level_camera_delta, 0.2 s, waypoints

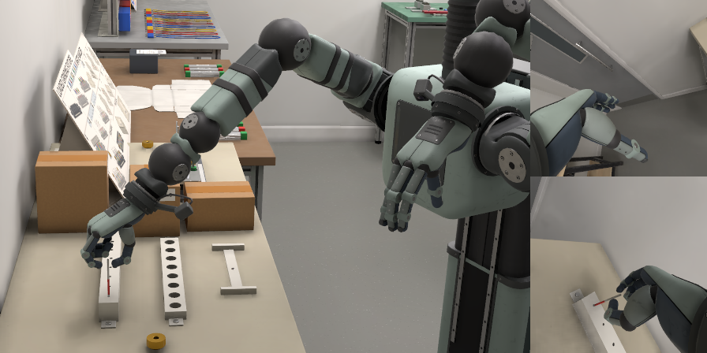R -237 631 1320, -10 99 -6, -88 -12 -46, 7, tips 14 25 90, 15 53 91, 5 36 62, -8 34 55. L 196 388 1008, 0 100 1, 72 0 69, 81, tips 13 10 103, 18 -89 104, 3 -89 105, -11 -90 102. Base. Camera 718, 1 33 94, 100 -4 0

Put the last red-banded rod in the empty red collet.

R500500500500500500493t500505500i500496500m500500500r500500500 L500500500 B500500500
